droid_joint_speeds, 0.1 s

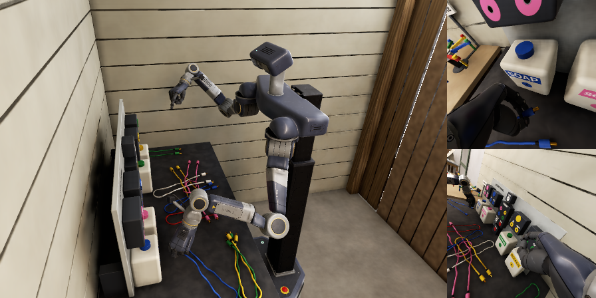R joints 82 69 -38 80 105 -103 -35, 407 -428 333, 12 32 -94, 76 58 30, 0, tips 33 78 94, 29 110 121, 6 41 64, -10 38 59, -22 37 54. L joints 62 42 -65 94 24 -88 63, 513 332 70, 1 -30 -95, -64 -73 23, 9, tips 15 -33 124, 24 -57 126, 7 -56 125, -10 -43 56, -22 -42 51. Torso joints 605. Base. Camera 567 1184 1014, -22 -83 -51, -97 24 2

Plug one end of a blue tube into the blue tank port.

[0.00, 0.00, 0.00, 0.00, 0.00, 0.00, 0.00, 1.00, 0.000, 0.000, 0.000, 0.000, 0.000, 0.000, 0.000, 0.000, 0.000, 0.000, 0.000, 0.000, 0.000, 0.000, 0.000, -0.08, 0.17, 0.23, -0.30, 0.38, -0.22, 0.36, 1.00, 0.000, 0.000, 0.000, 0.000, 0.000, 0.000, 0.000, 0.000, 0.000, 0.000, 0.000, 0.000, 0.000, 0.000, 0.000, 0.000, 0.000, 0.000, 0.00]
